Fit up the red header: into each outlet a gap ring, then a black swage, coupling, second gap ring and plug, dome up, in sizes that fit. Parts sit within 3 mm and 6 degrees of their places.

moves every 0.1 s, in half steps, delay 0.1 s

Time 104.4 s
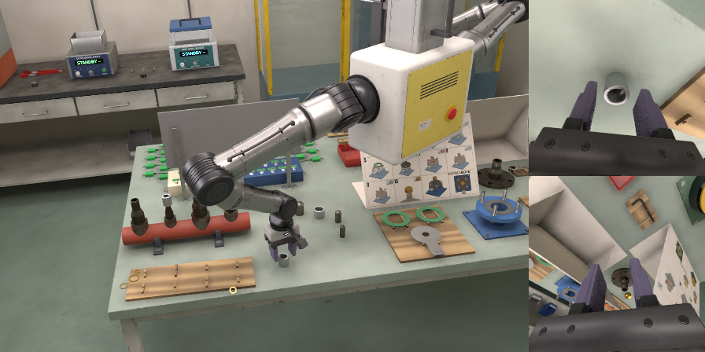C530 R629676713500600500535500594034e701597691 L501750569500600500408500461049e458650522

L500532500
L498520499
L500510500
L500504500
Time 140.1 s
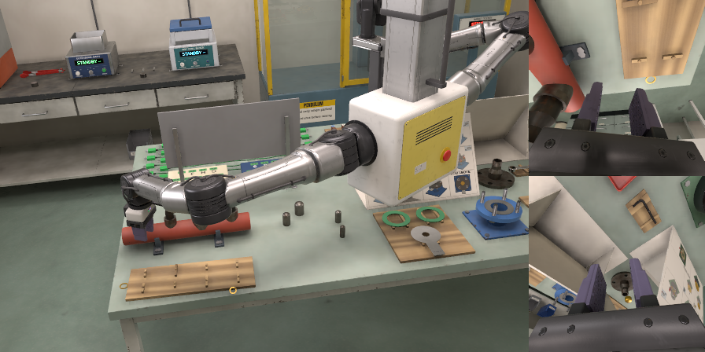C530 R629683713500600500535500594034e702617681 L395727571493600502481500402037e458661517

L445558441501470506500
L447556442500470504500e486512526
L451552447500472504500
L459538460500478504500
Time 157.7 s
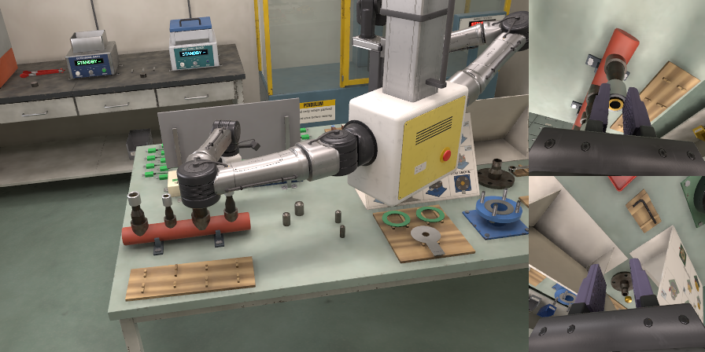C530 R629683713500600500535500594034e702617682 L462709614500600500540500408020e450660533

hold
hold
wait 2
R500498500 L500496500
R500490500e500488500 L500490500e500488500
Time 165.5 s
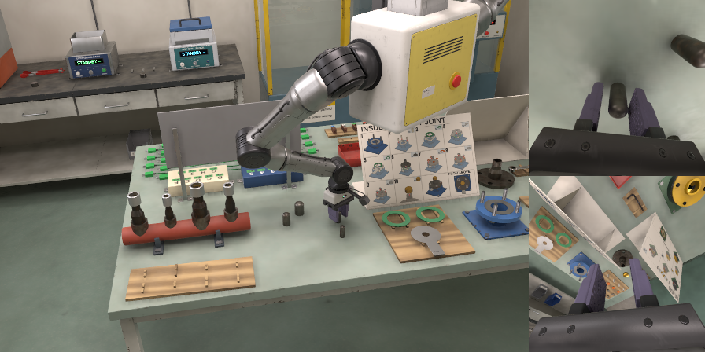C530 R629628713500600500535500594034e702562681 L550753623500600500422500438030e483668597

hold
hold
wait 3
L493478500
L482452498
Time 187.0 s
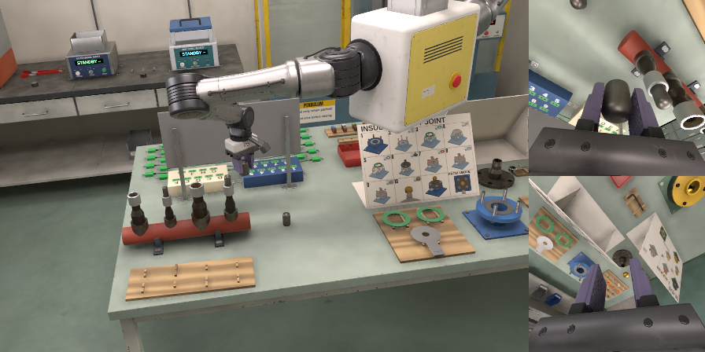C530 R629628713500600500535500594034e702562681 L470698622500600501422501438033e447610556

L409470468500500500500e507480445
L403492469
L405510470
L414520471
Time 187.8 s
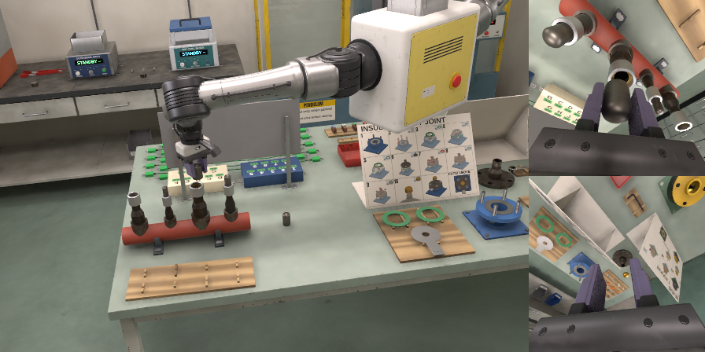C530 R629628713500600500535500594034e702562681 L436695610501600501422501438033e449607541

L499498502
hold
hold
hold
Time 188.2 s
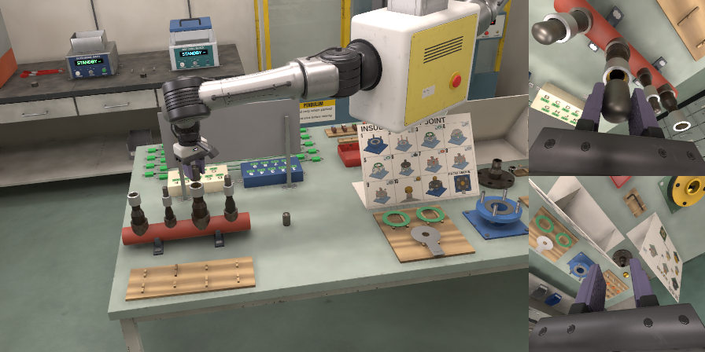C530 R629628713500600500535500594034e702562681 L435696610500600501422501438033e449607541

L500516500
L500532500
L500532500
L500522500
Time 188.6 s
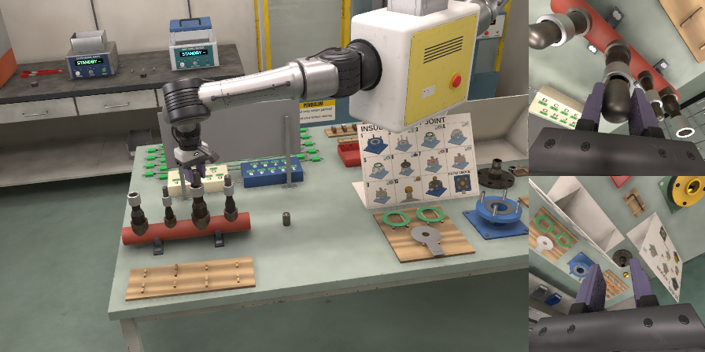C530 R629628713500600500535500594034e702562681 L435700610501600501422501438033e448608542

L500516500
L500512500e498502511
L500506500e498496506
hold
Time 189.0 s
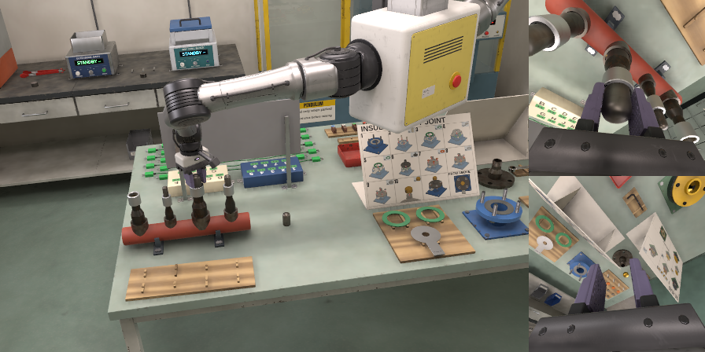C530 R629628713500600500535500594034e702562681 L435704610500600501422501438033e448610544

hold
hold
L500504500501500498516
hold
L500504500
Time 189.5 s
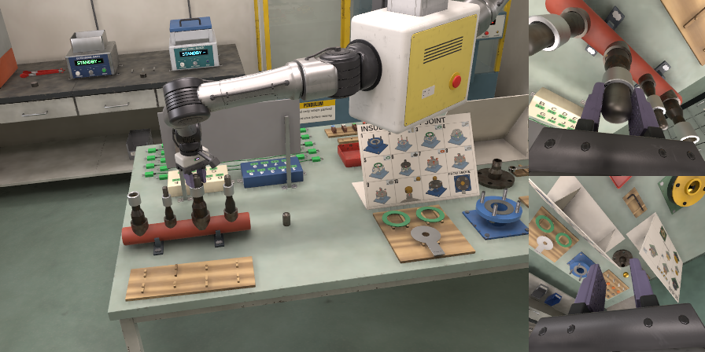C530 R629628713500600500535500594034e702562681 L435704610501600501422501438033e448609545

hold
hold
hold
hold
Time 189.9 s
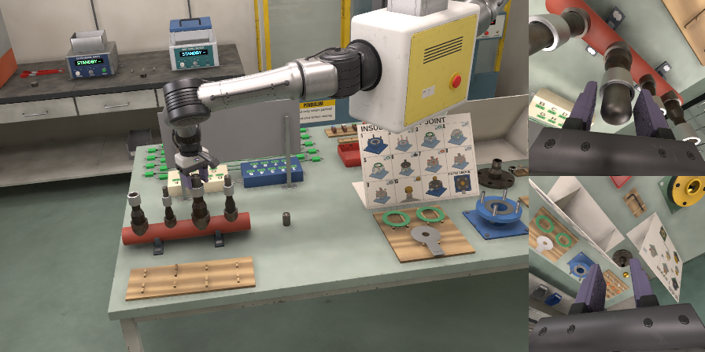C530 R629628713500600500535500594034e702562681 L435704610501600501422501438049e448610545

hold
L500476500500500500494
L503450499
L515428502
L533422507
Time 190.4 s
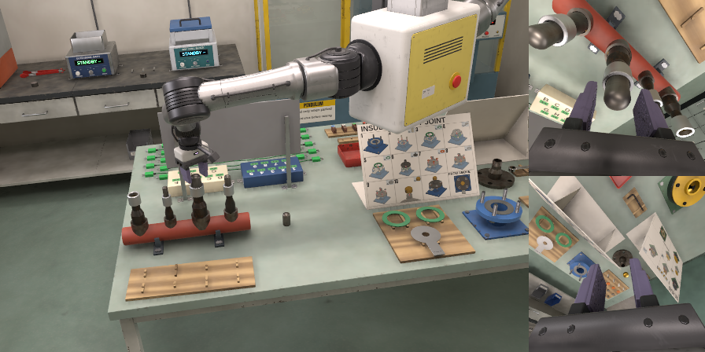C530 R629628713500600500535500594034e702562681 L435697610501600501422501438047e448608542

L562444511
L586478514e498492506
L598502517e495496523
L599514520500500500500
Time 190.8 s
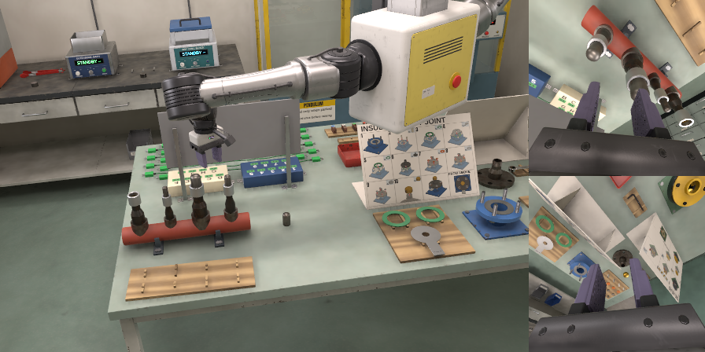C530 R629628713500600500535500594034e702562681 L450687612501600501422501438043e449604538

L598522517
L596530516
L585546516
L574562514500500500500
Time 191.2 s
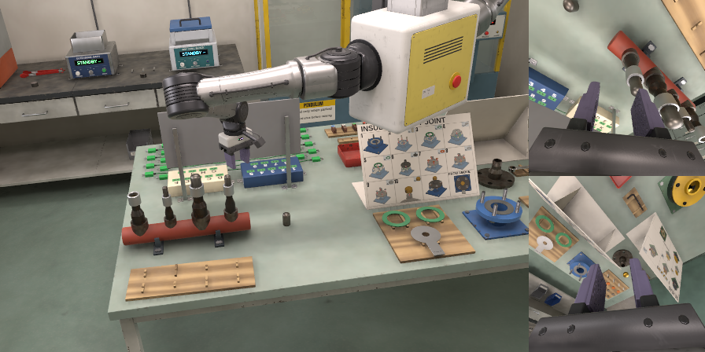C530 R629628713500600500535500594034e702562681 L471693616500600501422501438043e447607547

L566576511e499542568
L562582511
L555582511
L556584509
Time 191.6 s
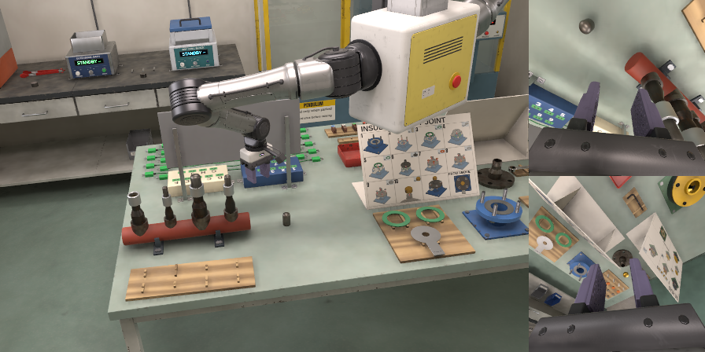C530 R629628713500600500535500594034e702562681 L485710619500600501422501438043e447616561

L556584509500500500500
L555582511e524564556
L552578512500500500500
L548574510
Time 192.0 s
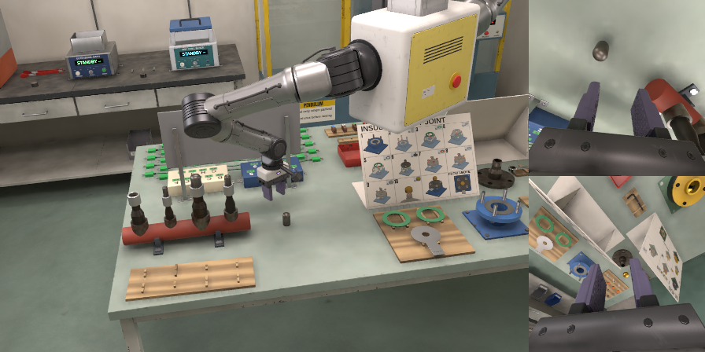C530 R629628713500600500535500594034e702562681 L497728622500600500422500438043e451631573

L539560506
L528540504
L513520501
hold
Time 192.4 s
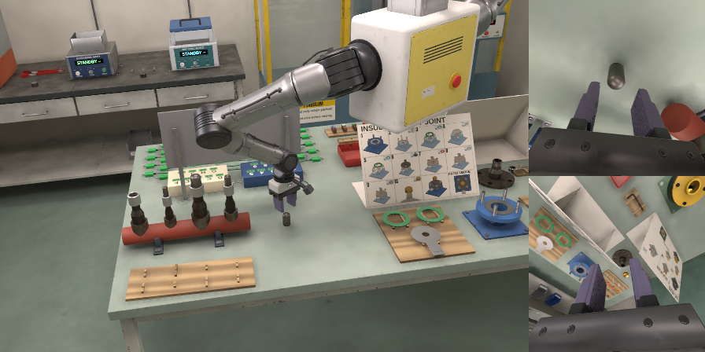C530 R629628713500600500535500594034e702562681 L505740623500600500422500438043e457642580

hold
hold
L500522500
L500542500e513520513
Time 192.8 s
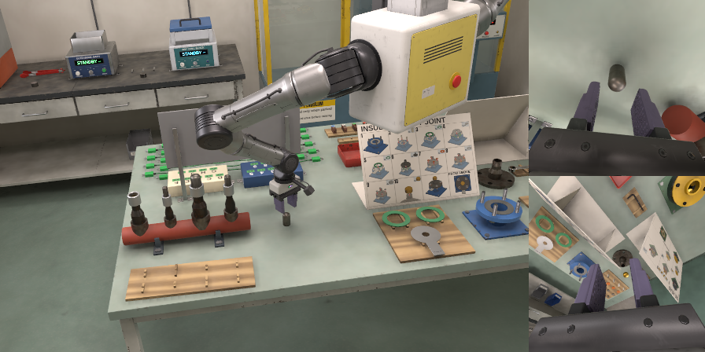C530 R629628713500600500535500594034e702562681 L505741623500600501422501438043e457643580

L500548500
L499542502
L500534500
L502522501
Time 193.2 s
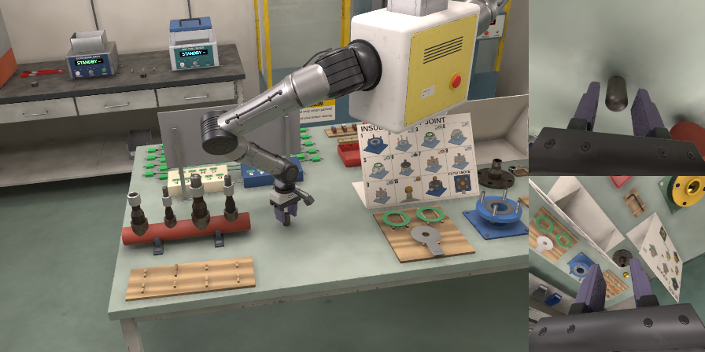C530 R629628713500600500535500594034e702562681 L505751623500600500422500438043e460648582

L500510500
hold
L498500499
hold
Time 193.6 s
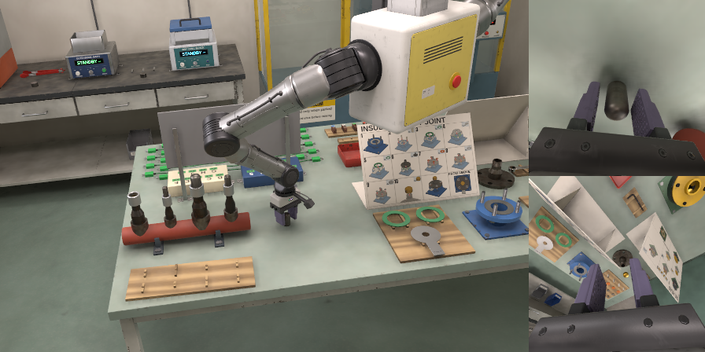C530 R629628713500600500535500594034e702562681 L505753623500600501422501438043e462650583

L500500500500500500474
hold
hold
hold
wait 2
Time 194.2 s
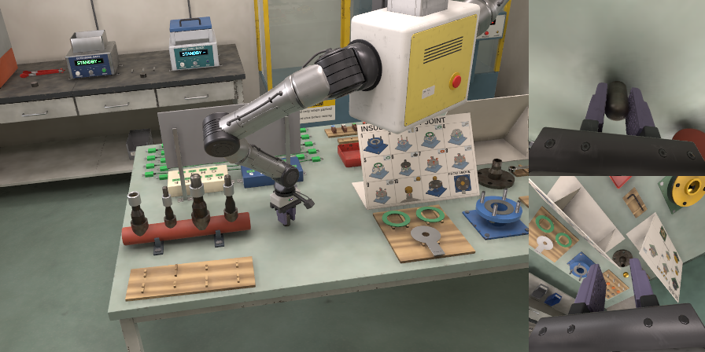C530 R629628713500600500535500594034e702562681 L505753623500600501422501438026e462650583

hold
hold
L496476500
L488448500
L467424496e465442480
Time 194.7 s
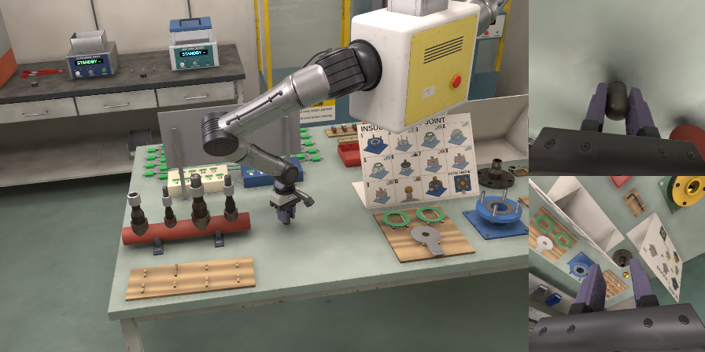C530 R630628713500600500535500594034e702562681 L505749623500600501422501438026e461649582

L449412491e458426469
L437408491e460420458
L435408490
L438408489
